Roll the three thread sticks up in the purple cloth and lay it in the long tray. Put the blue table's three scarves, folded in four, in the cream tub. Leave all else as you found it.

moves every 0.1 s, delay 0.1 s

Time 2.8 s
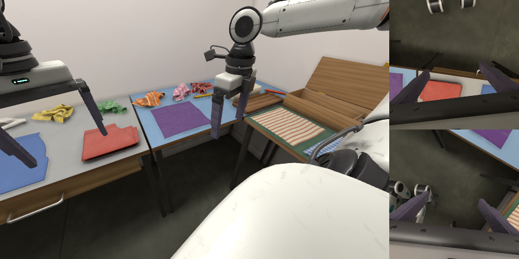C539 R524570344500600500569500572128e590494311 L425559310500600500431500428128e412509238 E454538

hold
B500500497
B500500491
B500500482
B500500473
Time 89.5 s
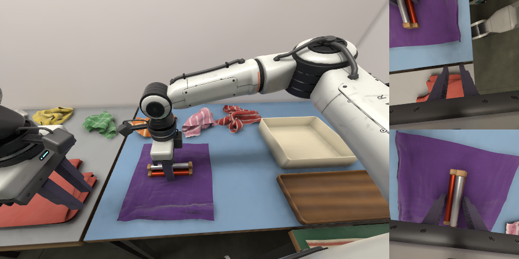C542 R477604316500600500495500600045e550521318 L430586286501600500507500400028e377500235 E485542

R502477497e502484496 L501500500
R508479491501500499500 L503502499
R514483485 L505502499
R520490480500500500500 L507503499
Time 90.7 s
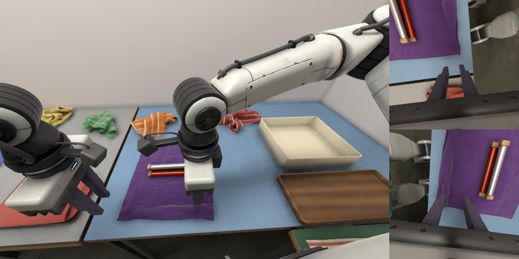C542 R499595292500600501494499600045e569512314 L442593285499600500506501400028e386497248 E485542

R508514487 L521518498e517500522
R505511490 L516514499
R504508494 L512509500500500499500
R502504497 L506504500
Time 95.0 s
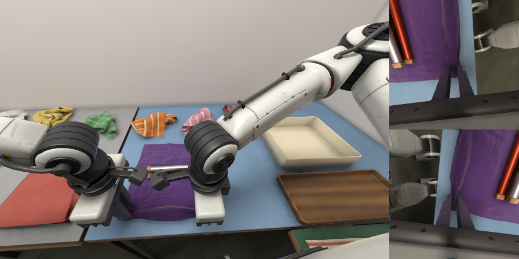C542 R502606286500600500493500600013e567517316 L452606285500600500507500400017e393500259 E485542

hold
R500501500500500500497 L499502500500500500497
R500502500
R500502500500500500497 L499502500500500500497
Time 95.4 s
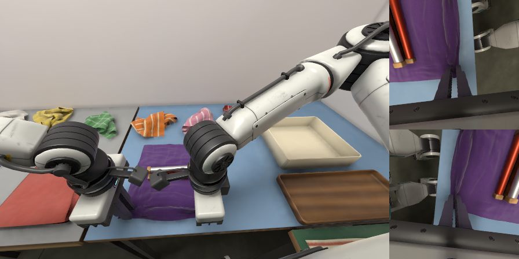C542 R502606286500600500493500600006e567517316 L452606285500600500507500400011e392500259 E485542

hold
L500503500500500500497
hold
L500502500
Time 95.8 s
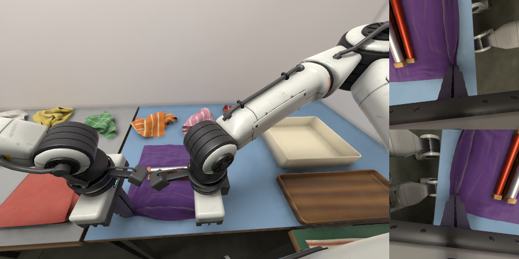C542 R502606286500600500493500600002e567517316 L452606285500600500507500400002e392500259 E485542

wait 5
R501503500
R501502500
hold
hold
hold
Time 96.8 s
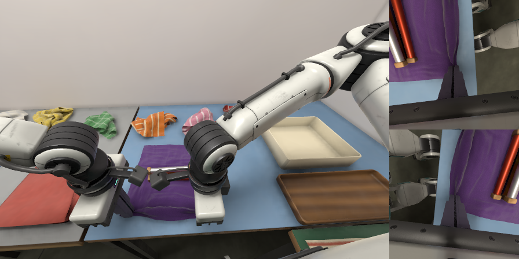C542 R502606286500600500493500600002e567517316 L452606285500600500507500400002e392500259 E485542

R501499501 L500500501499500500497
R501496502500501500500 L499496502
R500491504499501500500 L499491503499501500500
R500486505498500500500 L500487505498500500505
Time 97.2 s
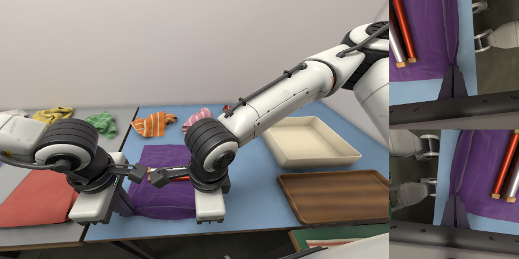C542 R502604287500600499494501600002e569516316 L452604285500600499506499400002e392500258 E485542

R500484507497500500500 L500485507497500500500
R500483509496500500500 L500484508496500500500
R499483511496500499500 L500484510496500500500
R499484512495500499500 L500485511495500500500
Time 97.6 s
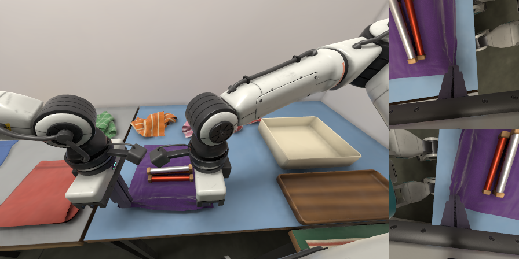C542 R502596290501600494494506600002e573515314 L452597289500600494506494400002e392499258 E485542

R499485512495500500500 L500486511495500500500
R500486513496500500500 L500487512495500500500
R500488515496500500500 L500489513496500500500
R499490516495500499500 L499491514496500500500
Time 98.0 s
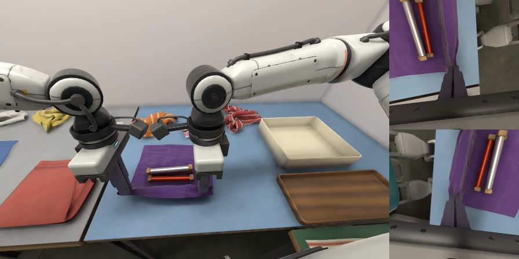C542 R502590296501599488493512599002e575515314 L452591294501599487506487401002e394500260 E485542

R499492517495500499500 L499493515495500500500
R499494518496500500500e499500500 L499494517495500499500
R499495519496500500500 L499495517496500499500
R499495519496500500500 L499496517496500500500
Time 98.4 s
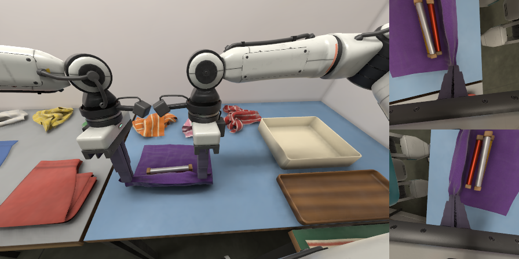C542 R502587303501598480494520598002e576516314 L451588301502598479506479402002e397502264 E485542

R499498518496500500500 L499498518496500500500e515504513
R499501519496500499500 L500501517495500500500
R499504519495500499500 L499504517495500500500
R499506518495501500500 L499505518496500500500
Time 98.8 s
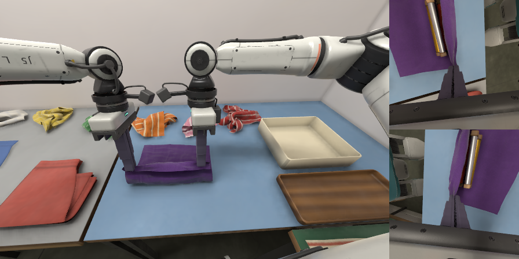C542 R501586313502596472494528596002e573519316 L451588310502596471506471405002e405506271 E485542

R499508517496501500500 L500507517496500500500
R500509516496500500500 L500509515496500500500
R500512515496500500500 L499511514496500500500
R499515513496500499500 L499513513496500500500
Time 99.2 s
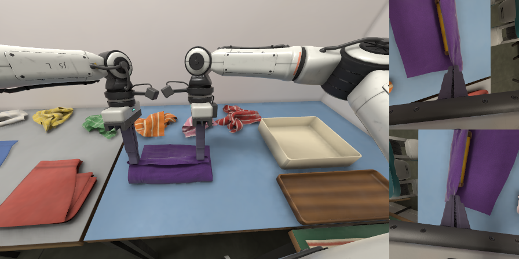C542 R501591320502594465494535593002e570524317 L450591317503593464506464407002e411513277 E485542

R499517511497500499500 L500515511496500500500
R500517509497500500500e494508502 L500516509497500500500
R500516506498500500500 L500515506498501500500
R500515503499500500500 L500513504
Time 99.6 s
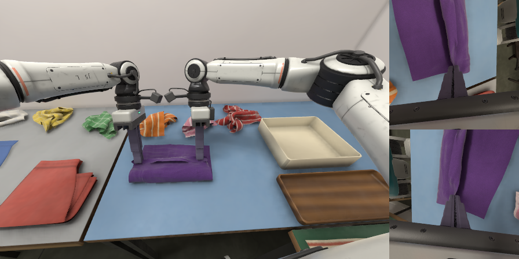C542 R501598324503592460494540591002e566528318 L450598321503591459505459409002e417521282 E485542

R500512502 L501510502
R500508501 L501507501
R500504500 L500504500
hold
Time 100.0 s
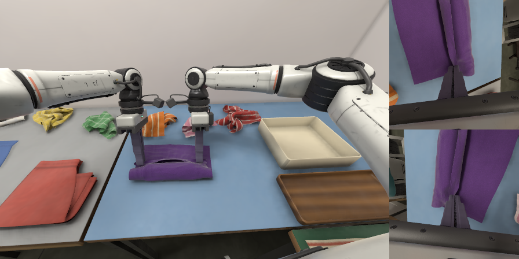C542 R501602325503591460494540591002e565530319 L451602321503591459505459409002e418522283 E485542

hold
hold
R500501500 L501501499499499500500
R499502499499500500500 L502503499
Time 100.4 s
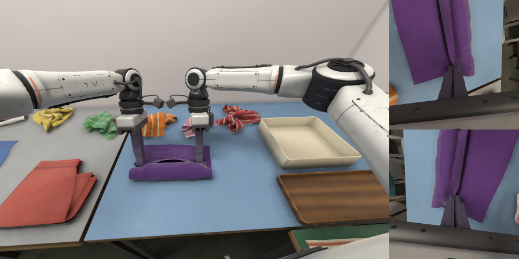C542 R501602325503592460494540591002e565530319 L451602321503591459506459409002e418523283 E485542

R499503499 L502504499
R499502499 L502504499
hold
hold
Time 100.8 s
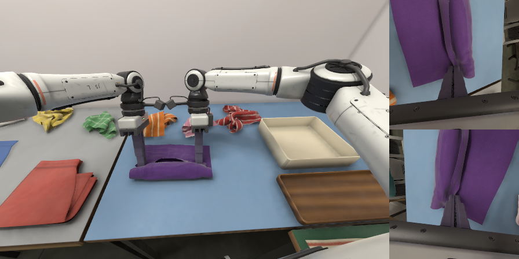C542 R500603324503591459494541591002e565531319 L452603321503591459506458409002e418524283 E485542

hold
R500501500500500500524
hold
L500500500
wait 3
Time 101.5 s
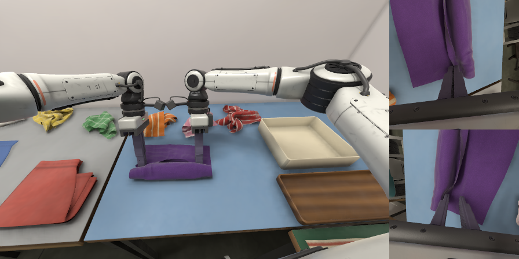C542 R500603324503591459494541591026e565531319 L452603321503591459506459409002e418524283 E485542

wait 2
R500500502501500500500
R499500505502500501500
R499500509503500501500
R499499512504500500500
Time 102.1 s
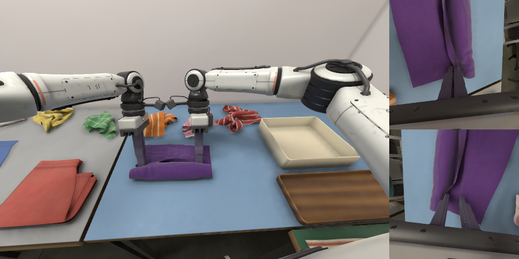C542 R500603326502592462494539592026e565531319 L452603321503591459506459409002e418524283 E485542

R499499512505499500500
R499500511505499500500
R499500509504500500500
R500500507
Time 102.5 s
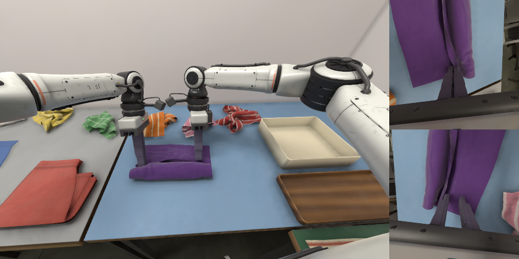C542 R500603331502595467493533594026e564530319 L452603321503591459506459409002e418524283 E485542

R500500504501500501500
hold
hold
R499497499503500500540
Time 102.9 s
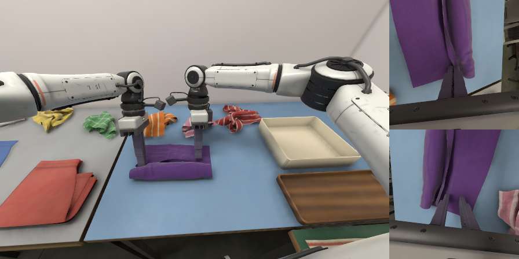C542 R499603332501595469493531595026e565530319 L452603321503591459506459409002e418524283 E485542

R499493499505500500540e504488498
R499487499507500500540
R498484498509500500540
R497481497512501501527
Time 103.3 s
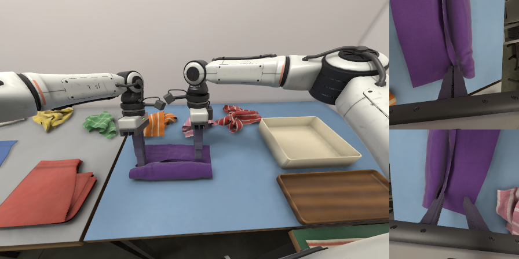C542 R499599332502597477493523597060e566525318 L452603321503591459506459409002e418523283 E485542

R496481495514500501500
R492484491514500500500
R489488487513500500500
R486491484513500501500
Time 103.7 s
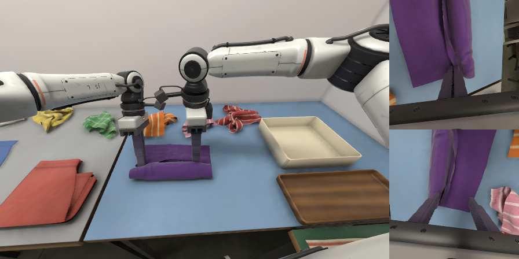C542 R495591328500600501493499600076e569516315 L452603321503591459506459409002e418523283 E485542

R485492483514500501500
R483494483513500501500e483482496
R481497484511500500500
R479501486507500500500
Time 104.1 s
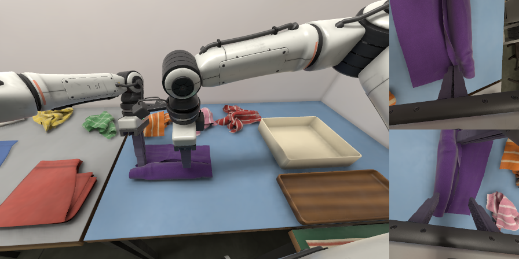C542 R488588320499598522494478597076e562509314 L452603321503591459506459409002e418523283 E485542

R478504488504500501500
R481505491503500501500
R486504494
R492502497
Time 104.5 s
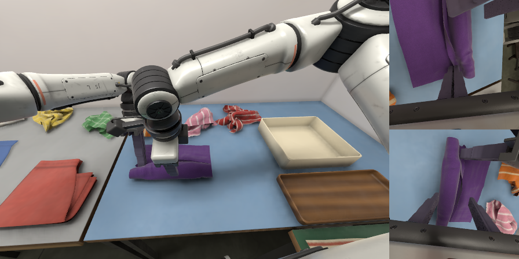C542 R480590316499596527494473596076e554508314 L452603321503591459506459409002e418523283 E485542

hold
hold
hold
R501501500499500500495
R501502500498500500500
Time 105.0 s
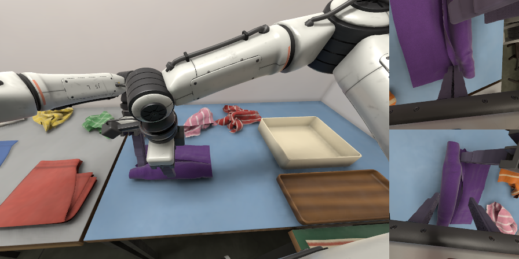C542 R479590316498597526494474596076e552508314 L452603321503591459506459409002e418523283 E485542

R502503500497500500500
R503503499496500500500
R503504499494501500495
R503505499494501499500
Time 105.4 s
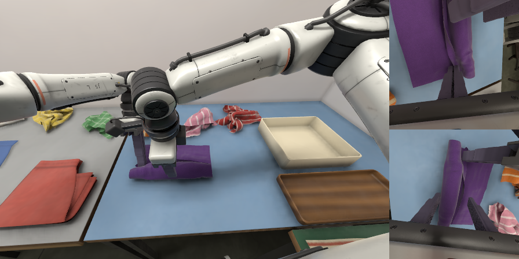C542 R480591315498598522494478597071e553510314 L452603321503591459506459409002e418523283 E485542

R503505500494500499496
R503505499494500500500
R503508499495501500500
R503511499496501500500e502506502
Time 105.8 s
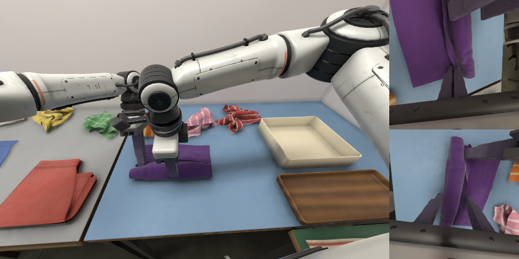C542 R481594315499599511495489599062e555514316 L452603321503591459506459409002e418523283 E485542

R502514500e499504501
R501517500
R500516499
R500514499
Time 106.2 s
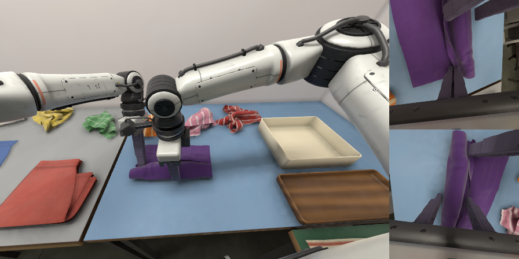C542 R482600315499600509495491600062e555517317 L452603321503591459506459409002e418523283 E485542

R500510500
R500507500
R500504500
hold
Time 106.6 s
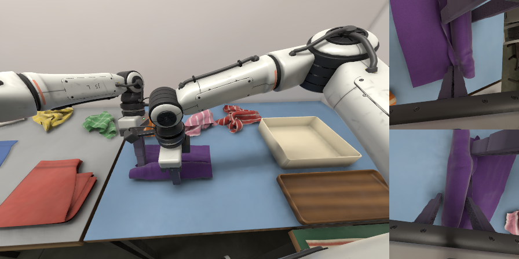C542 R482604315499600509495491600062e555518317 L452603321503591459506459409002e418523283 E485542

hold
hold
L500500500500500500520
hold
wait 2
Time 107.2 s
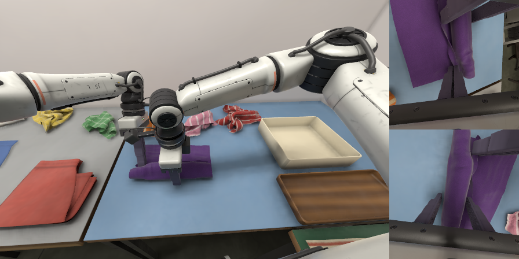C542 R482605315499600509495491599062e555519317 L452603321503591459506459409019e418523283 E485542

hold
hold
hold
hold
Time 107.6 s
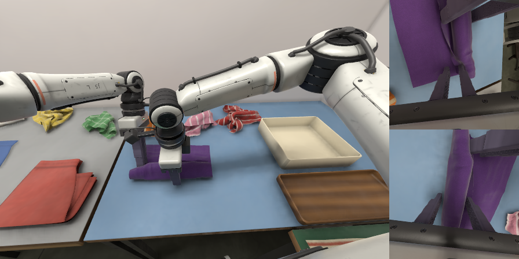C542 R482605315499600509495491599062e555519317 L452603321503591459506459409022e418523283 E485542

L500500503502500500500
L500500507503500501500
L499500511505500501500
L498499514507500500500
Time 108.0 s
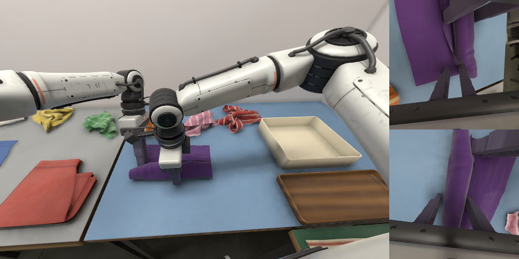C542 R482605315499600509495491599062e555519317 L452603323502593463506463407022e418523283 E485542

L496495514508500500500
L494490512508500501500
L491485509509500501500
L488482505509500500500e482478487
